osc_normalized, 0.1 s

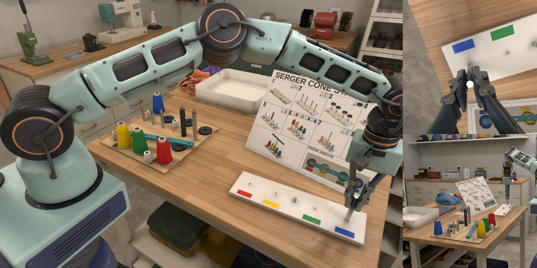R 453 -504 91, 0 0 -100, -2 100 0, 10. Base. Camera -137 -479 597, 67 50 -54, 58 -81 -3

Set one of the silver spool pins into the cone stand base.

[0.002, 0.002, -0.001, 0.000, -0.001, 0.155, 0.70, 0.000, 0.000, 0.000]
